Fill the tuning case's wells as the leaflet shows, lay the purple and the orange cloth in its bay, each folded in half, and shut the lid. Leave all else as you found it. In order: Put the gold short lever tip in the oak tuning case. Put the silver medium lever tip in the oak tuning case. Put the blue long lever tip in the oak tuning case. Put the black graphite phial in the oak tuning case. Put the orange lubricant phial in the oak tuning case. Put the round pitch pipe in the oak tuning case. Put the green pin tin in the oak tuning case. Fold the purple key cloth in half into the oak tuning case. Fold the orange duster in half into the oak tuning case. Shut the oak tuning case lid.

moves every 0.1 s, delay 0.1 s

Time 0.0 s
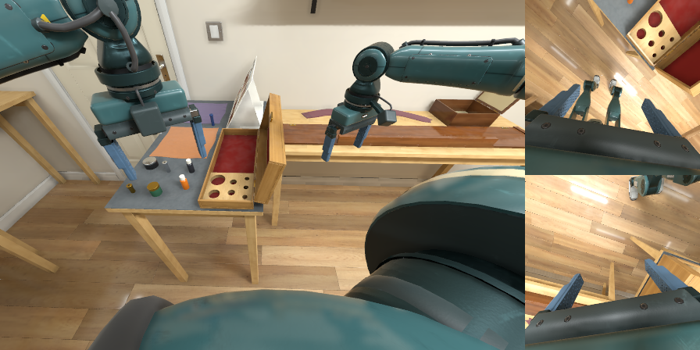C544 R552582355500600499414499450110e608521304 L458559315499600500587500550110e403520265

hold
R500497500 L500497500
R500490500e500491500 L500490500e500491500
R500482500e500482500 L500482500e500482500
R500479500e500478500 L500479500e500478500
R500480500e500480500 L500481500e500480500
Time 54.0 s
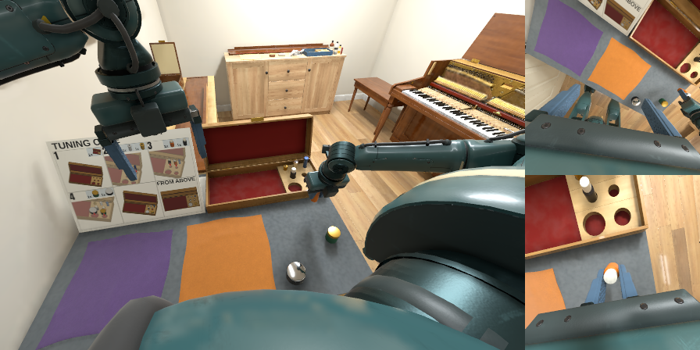C544 R542623357494596527598500520023e608551307 L457559315499600500587500550110e403520265

R501498550
R501500550
R501501550501501500500
R500503549
R500507546
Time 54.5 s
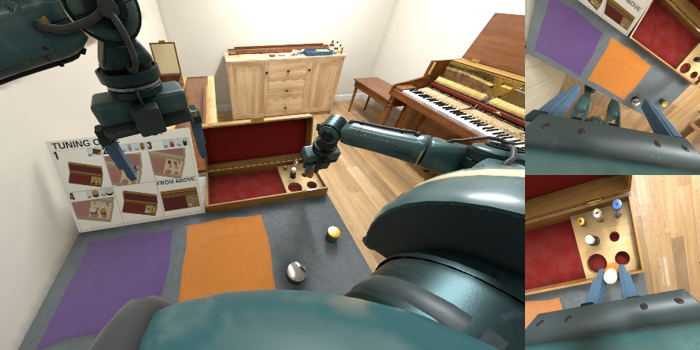C544 R542622384494596526598501520023e596563316 L457559315499600500587501550110e403520265

R501515534
R501524517
R501524505e494506502
R501518500
R501509499
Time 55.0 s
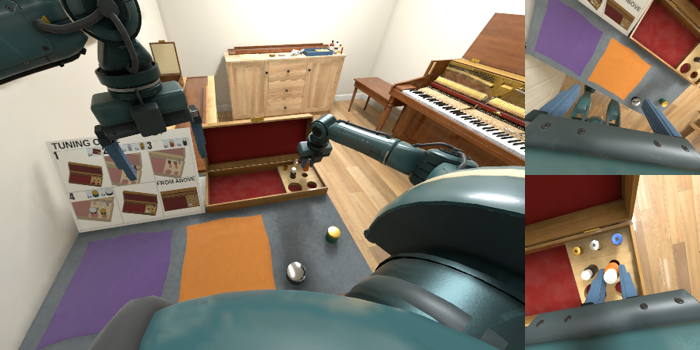C544 R542632396494596527598501520023e588568320 L457559315499600500587501550110e403520265

R500504499
hold
hold
R500505500
R500510500
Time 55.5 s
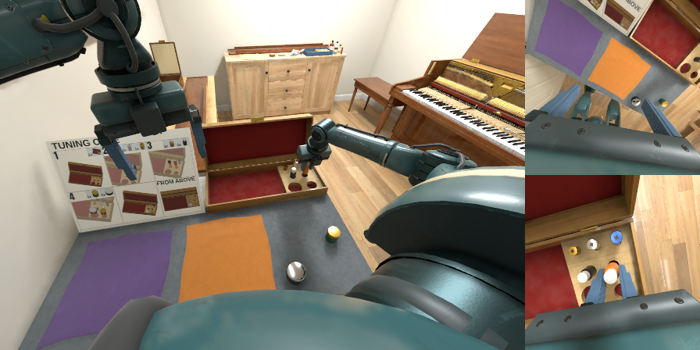C544 R542633395494596527598501520023e588569320 L457559315499600500587500550110e403520265

R500512500
R500512500
R500513500
R500513500
R500508500
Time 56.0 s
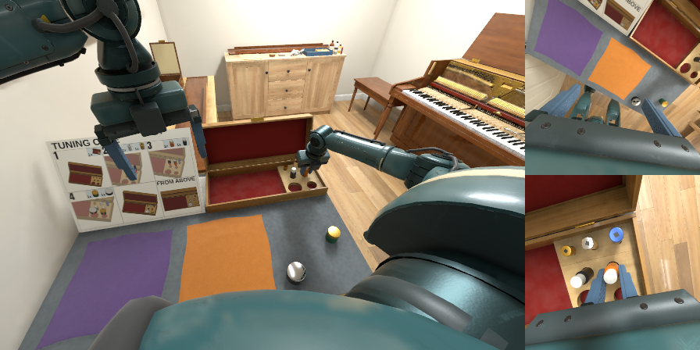C544 R542640395494596527598501520023e587571319 L457559315499600500587500550110e403520265

hold
hold
R500501500500500500519
hold
hold
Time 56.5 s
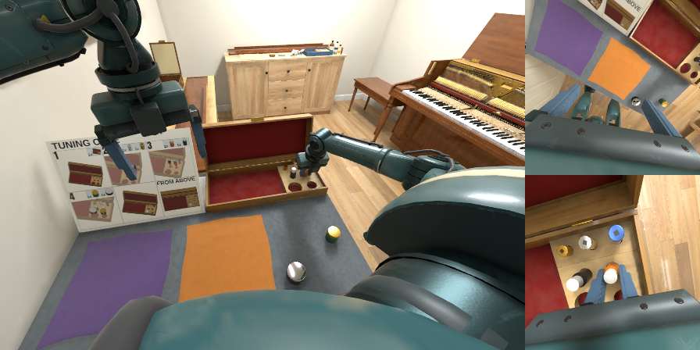C544 R542642396494596527598500520028e586572319 L457559315499600500587500550110e403520265

hold
hold
hold
R500493500
R500479500
R500469501
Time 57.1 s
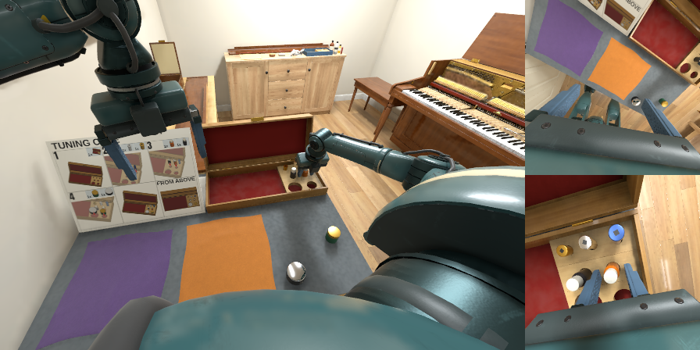C544 R542639395494596527598501520042e587570319 L457559315499600500587501550110e403520265

R500467501
R500475500
R500489500
R500498500
hold
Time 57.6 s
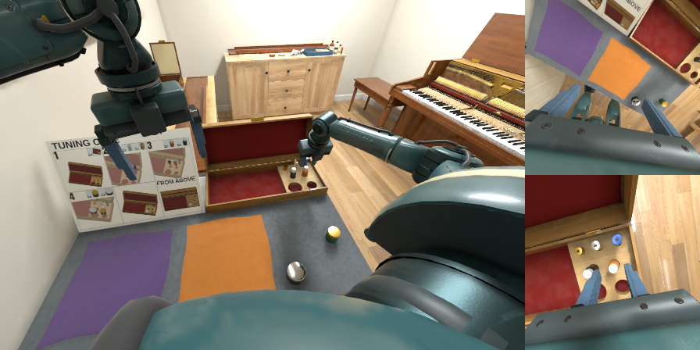C544 R542627395494596527598500520042e589567320 L457559315499600500587501550110e403520265

hold
R495500479500508500530
R490500457500517500500
R489500448500520500500
R489500448500520500500
R488501449499520500500
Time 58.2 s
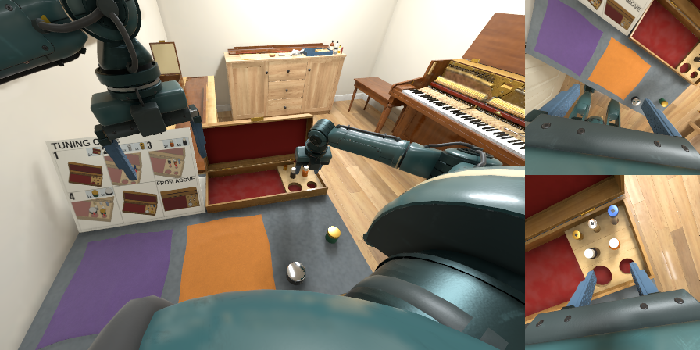C544 R539627378501596528600500496069e596565315 L457559315499600500587500550110e403520265

R488501449499520501500
R488501448500520501500
R489500448500520500500
R489501448499520500500
R488501447499520500500
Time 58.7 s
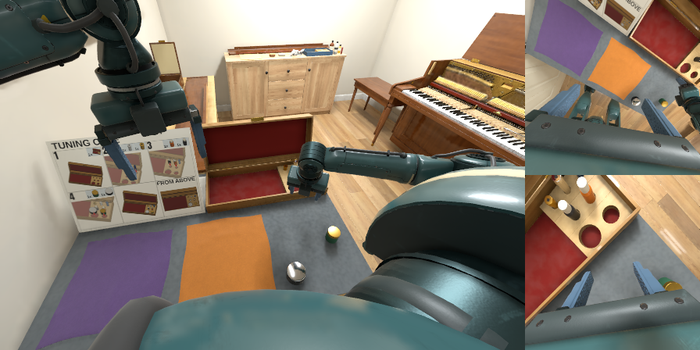C544 R533627350511596526591501460072e598568312 L457559315499600500587501550110e403520265

R488501447499520500500
R488501448499520500500
R488501448499520500500
R488501448500520500500e480524500
R488500447500521500500e476519505
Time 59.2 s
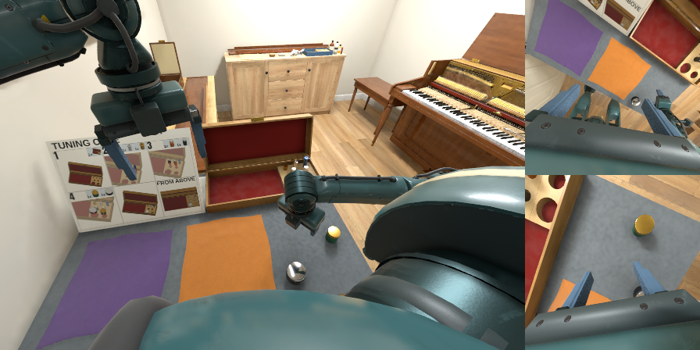C544 R526628321519596520570501429072e590580311 L457559315499600500587501550110e403520265

R488501449499520500500e474517506
R490505457499517500500e476514506
R492509466500513500500e480509506
R496511481500507500500e489503505
R499510494e497498503
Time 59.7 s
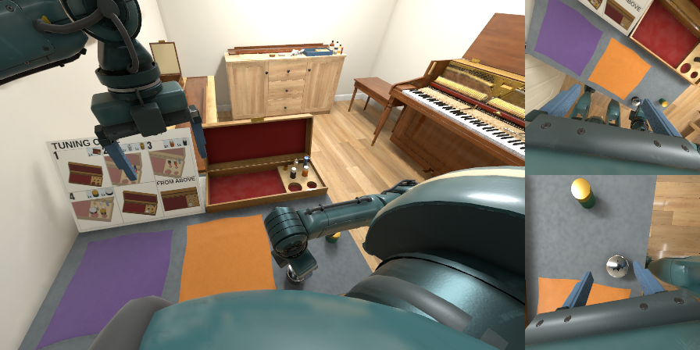C544 R521630298524596513546501411072e579586314 L457559315499600500587501550110e403520265

R500506500
R500502501499500500500
R500500500
hold
R500501500
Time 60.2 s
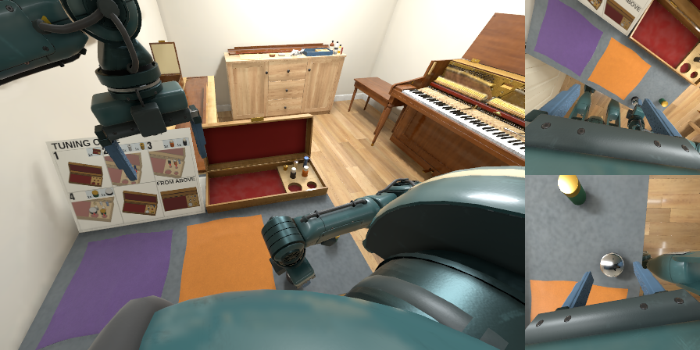C544 R521633298525596512545500411072e579586315 L457559315499600500587500550110e403520265

R500509502e501496503
R501517503e502493505
R501521504e502496502
R501521503
R501518501
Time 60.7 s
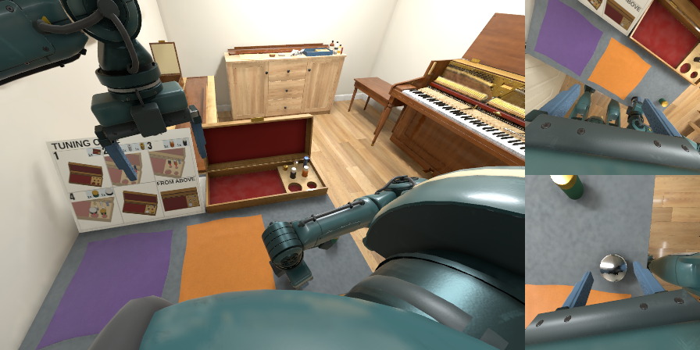C544 R522641299525596512545500410072e579584315 L457559315499600500587500550110e403520265

R501512500
R500506500
hold
R500500500
hold
R500500500500500500475
hold
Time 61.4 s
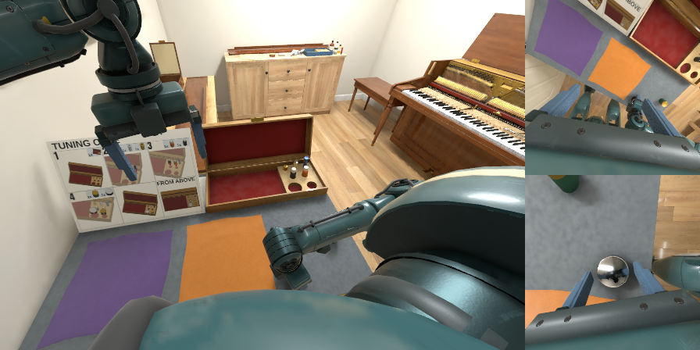C544 R522645299525596512545500410072e580585315 L457559315499600500587500550110e403520265

hold
hold
hold
hold
R500496500500500500493
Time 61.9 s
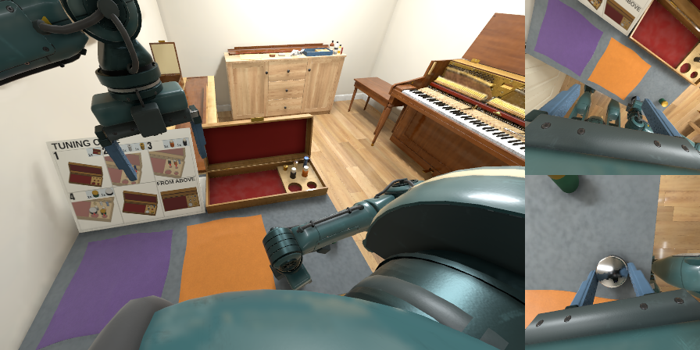C544 R522645299525596512545500410053e580585315 L457559315499600500587500550110e403520265

R500479500499500499504
R500461502e496487513
R500455509499496499500e495472523
R502459519499491498500e497460526
R504473534499484498500e509457519
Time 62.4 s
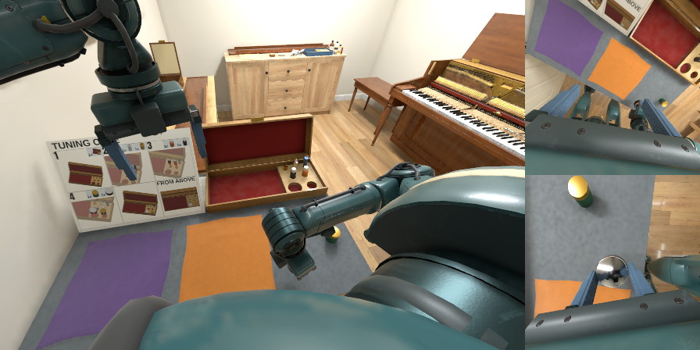C544 R522627303525596513551498414053e578574323 L457559315499600500587500550110e403520265

R506487547499479500500
R507496553500476500500
R506499555501474500500
R506501555501474501500
R506501554501474501500
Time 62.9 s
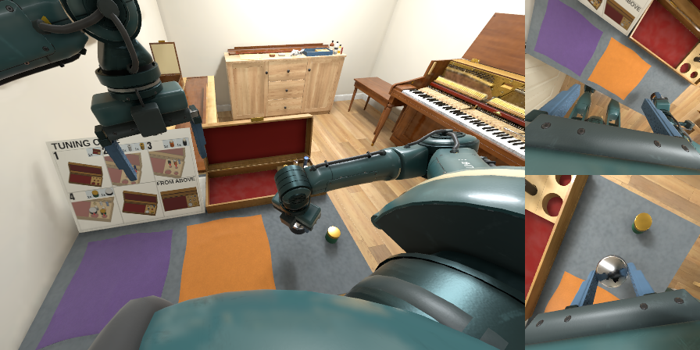C544 R525623331517596522583498444053e590559322 L457559315499600500587500550110e403520265

R506500554500474501500
R506500554500474500500
R506500554501474500500
R506500553501474501500
R505501552500474501500
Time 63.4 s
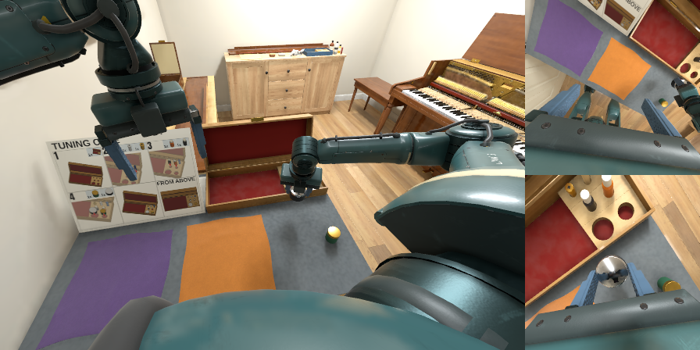C544 R528624360504596527599499490053e595553320 L457559315499600500587500550110e403520265

R505503550500475501500
R504511538501481501500
R502520523501488500500
R500520510
R499513502500498500500
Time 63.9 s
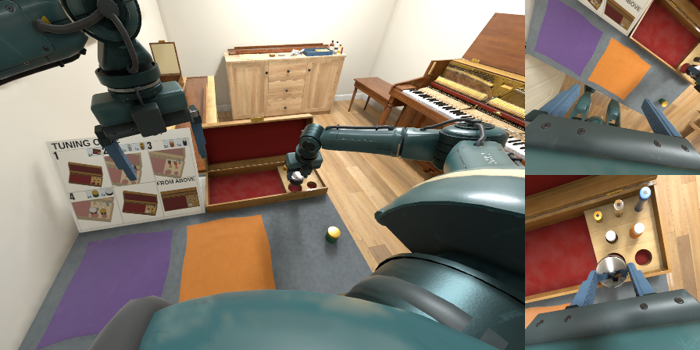C544 R530629378495596527598500519053e592555322 L457559315499600500587501550110e403520265

R500506499
hold
hold
hold
R501505499
R501511499
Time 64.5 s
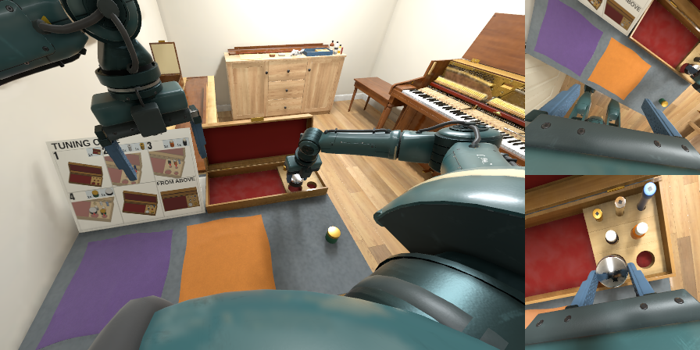C544 R530632378494596527598500520053e592556322 L457559315499600500587500550110e403520265

R501513499
R500512500
R500512499
R500511500
R500512500
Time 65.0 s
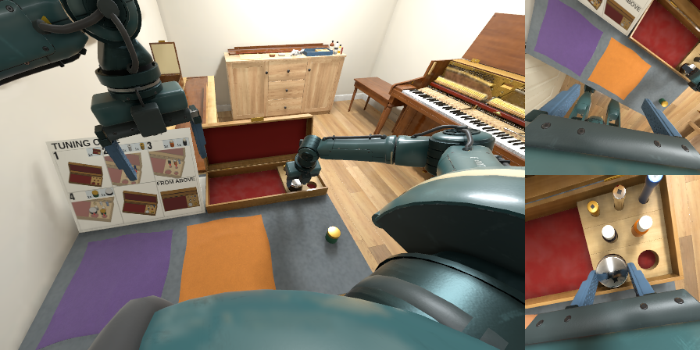C544 R531639377494596527598500520053e590559322 L457559315499600500587500550110e403520265

R500512500
R500508500
hold
hold
R500501500500500499510
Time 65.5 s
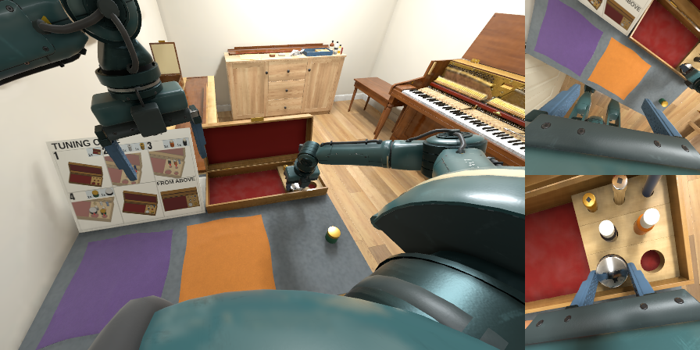C544 R530642378494596527598501520053e589560322 L457559315499600500587500550110e403520265

R500501500500500500504
R500501500500500500500
hold
hold
hold
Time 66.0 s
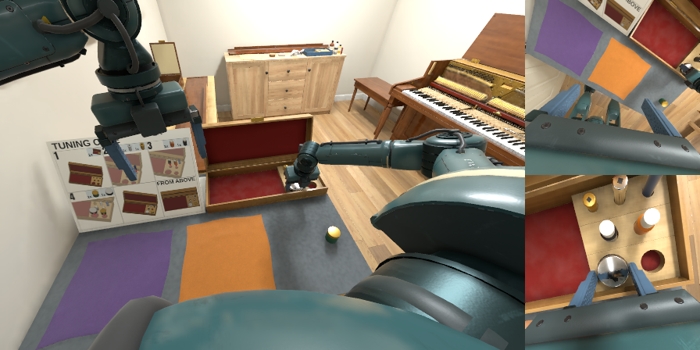C544 R530642378494596527598501520057e590560322 L457559315499600500587500550110e403520265

R500492500
R500475500
R503464494
R508466483
R513477472
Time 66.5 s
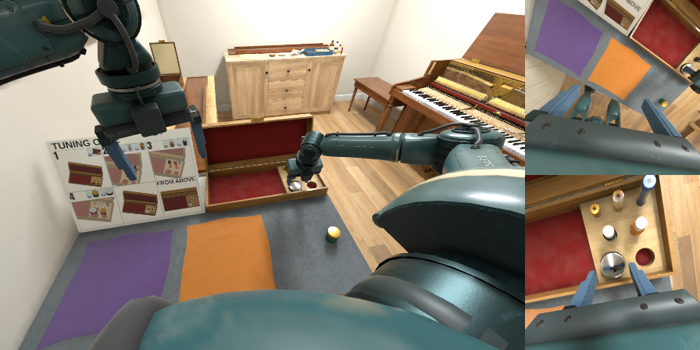C544 R532630374494596527598500520057e595555320 L457559315499600500587500550110e403520265

R518491462
R520499456
R521501454
R521501454
R521501455
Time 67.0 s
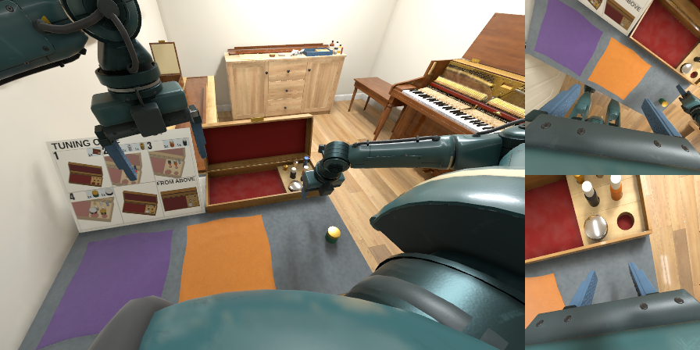C544 R543628351495596527598500520057e609546307 L457559315500600500587500550110e403520265

R521501455
R521501455
R518503459
R514508468
R509511480
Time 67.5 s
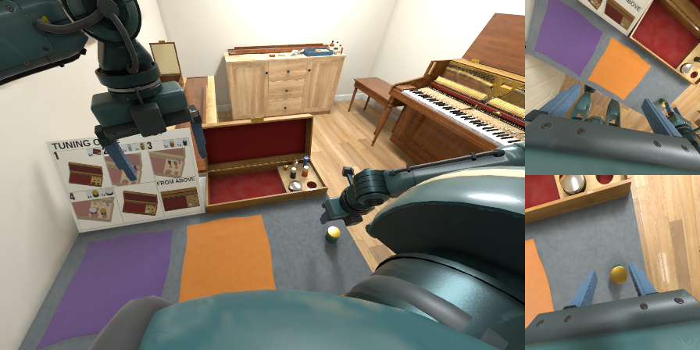C544 R553629329495596527598500520057e616535295 L457559315500600500587500550110e403520265

R504510491
R501507498
R500504500
hold
R500500500
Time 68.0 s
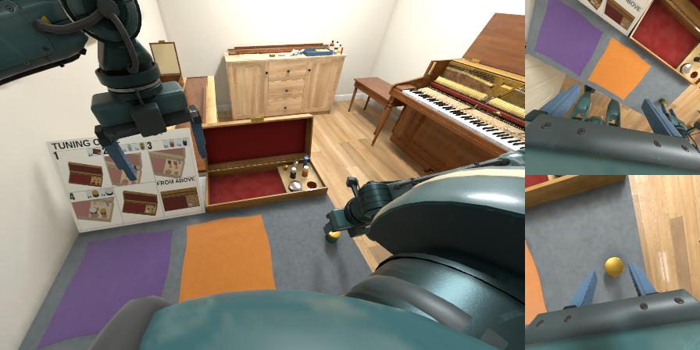C544 R554633326495596527598500520057e616535295 L457559315499600500587500550110e403520265

hold
R500504501
R501512502
R502519502
R501521501
R501519501
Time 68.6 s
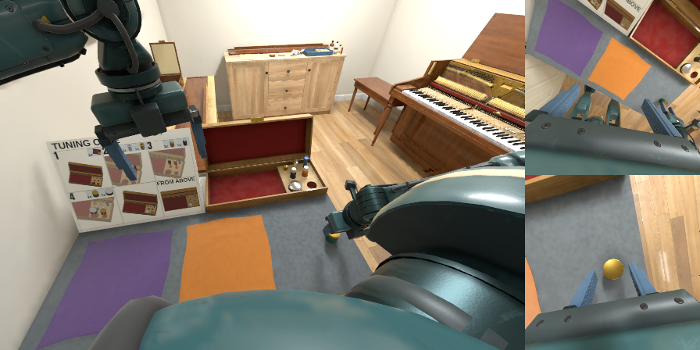C544 R555638327495596527598500519057e614539299 L457559315499600500587500550110e403520265

R500513500
R500507500
hold
hold
hold
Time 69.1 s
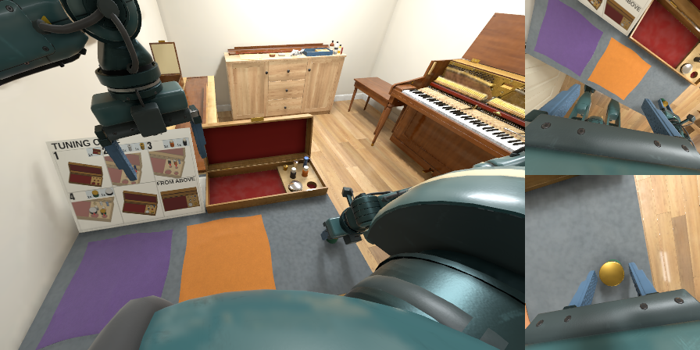C544 R555643327495596527598500519057e613541300 L457559315499600500587500550110e403520265

R500500500500499500475
hold
R500500500500500500500
hold
hold
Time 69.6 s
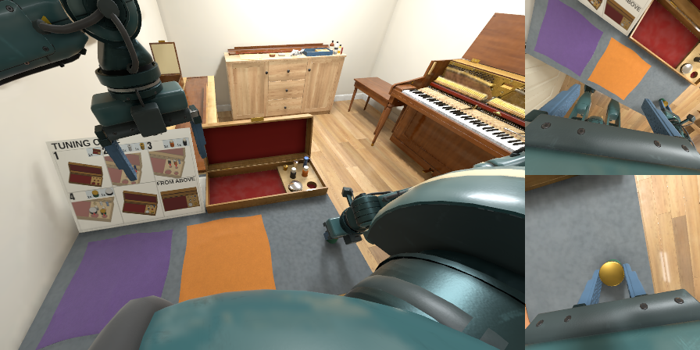C544 R555643327495596527598500520038e613541300 L457559315499600500587500550110e403520265

hold
R500489500500500500494
R500470500
R500457505e511478479
R499455512e509484479
R496465525
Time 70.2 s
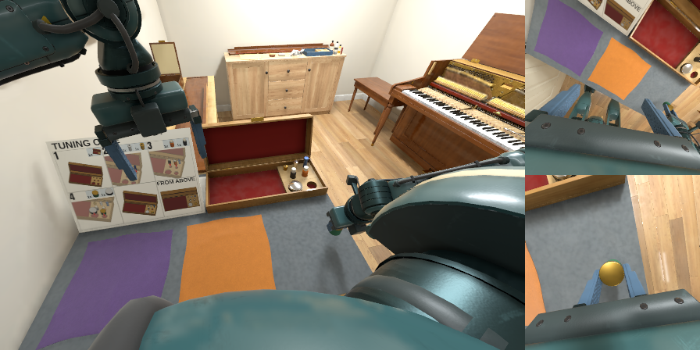C544 R555627330495596527598500520037e617534293 L457559315499600500587500550110e403520265

R495481540
R494493550
R493499553
R493501552
R493500552501501500500
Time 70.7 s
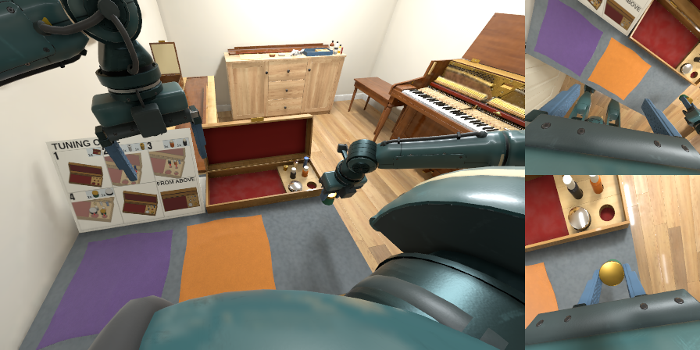C544 R551623355494596526598500520037e612541302 L457559315499600500587501550110e403520265

R493500553
R494501553
R495507545
R496516530
R498520516
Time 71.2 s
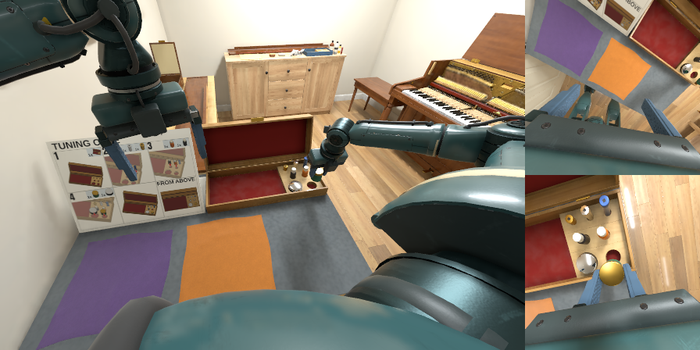C544 R548626380494596527598501520037e602551314 L457559315499600500587501550110e403520265

R500516505
R501509501
hold
R500501499
hold
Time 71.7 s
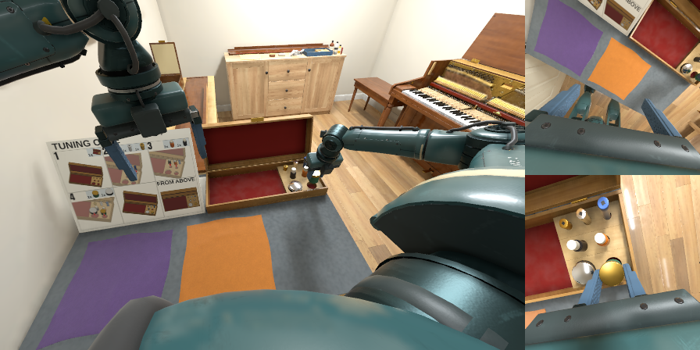C544 R547631381494596527598500520037e600553315 L457559315499600500587500550110e403520265

hold
hold
R499505501
R498510501
R499513500
R500512500
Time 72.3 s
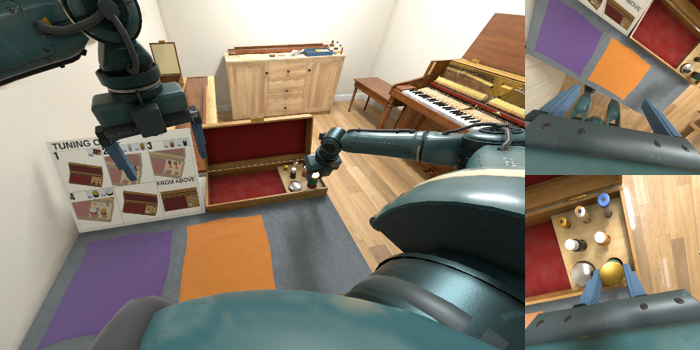C544 R547634381494596527598500520037e599554316 L457559315499600500587500550110e403520265

R500512500
R500512500
R500513500
R500514499500499500500
R500508500
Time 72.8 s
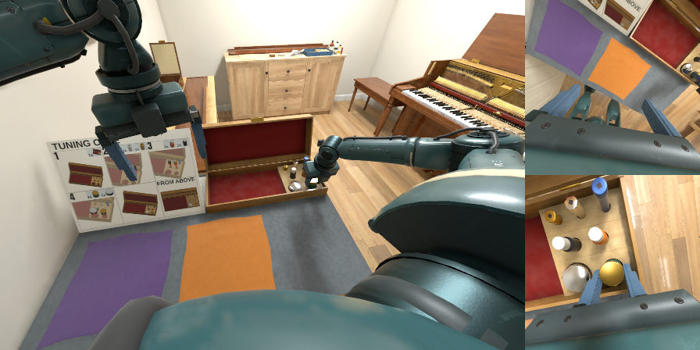C544 R547641381494596527598500520037e597557317 L457559315499600500587501550110e403520265

hold
R499501500
hold
R499501500500500500517 L500500500500500500460
L500500500500500500460
L500500500500500500460
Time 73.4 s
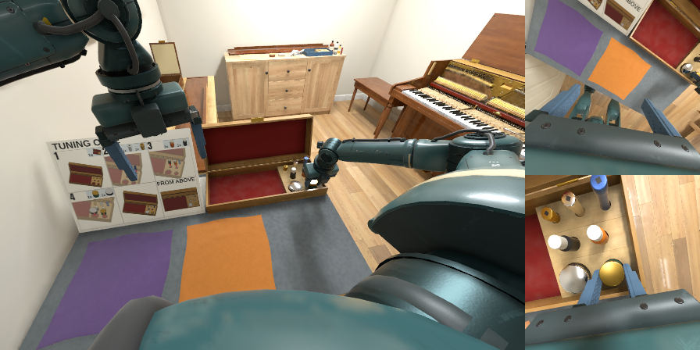C544 R547642381494596527598500520047e597557317 L457559314499600500587501550100e403520265

L500500500500500500460
L500500500500500500460
L500500500500500500466
hold
hold
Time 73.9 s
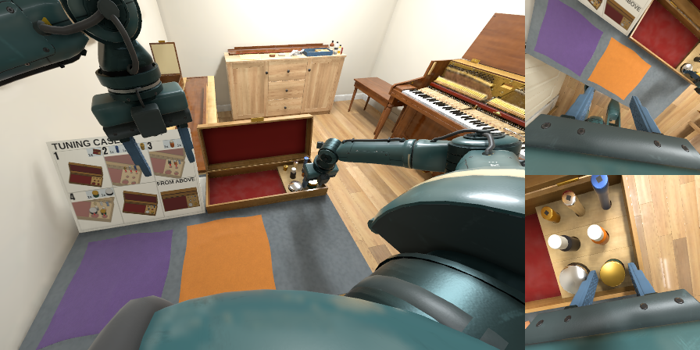C544 R547642381494596527598500520054e597557317 L457559314499600500587500550055e403520265

hold
hold
R500497500 L498502500500499500500
R500481500 L487511497500495500500
R497466498500502500500 L474521494500490500500
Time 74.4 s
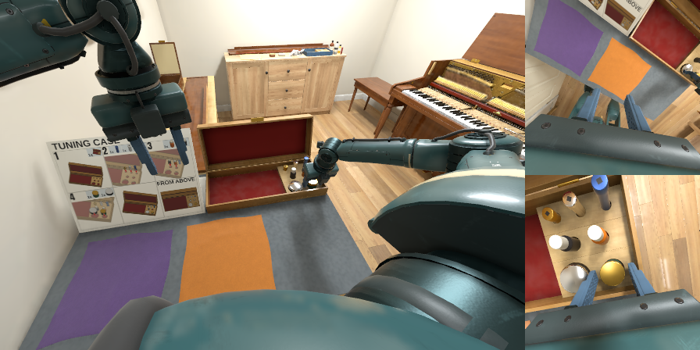C544 R547639381494596527598500520054e598556317 L455561314499600500585501552044e401521264

R484466490499506501500 L468525493500488500500
R470476481498511501500e495495506 L468525493500488500500
R461489476497515501500 L469524493500488500500
R456497473497517502500 L469525493500488500500
R453501471497517503500 L469525493500488500500
